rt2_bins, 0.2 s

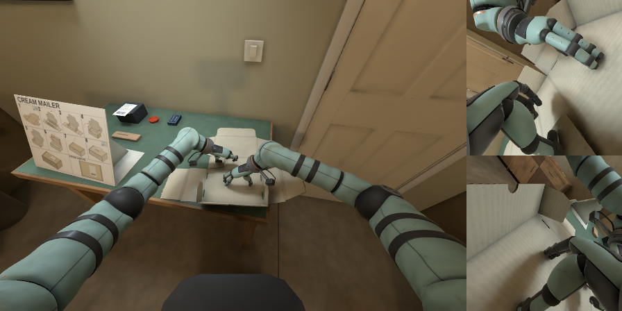R 480 -21 13, 1 2 -100, 4 100 2, 81, tips 13 -8 103, 18 88 105, 4 89 105. L 589 23 20, 19 -25 -95, 10 97 -23, 30, tips 13 -10 91, 13 -68 92, 5 -37 62. Base. Head 0 40. Camera 148 -1 554, 67 0 -74, 0 -100 0

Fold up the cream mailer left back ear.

0 128 128 128 128 128 128 0 128 128 128 128 128 128 128 128 128 127 133 148 129 129 128 161 128 128 128 128 128 128 128 128 128 128 128 128 128 128
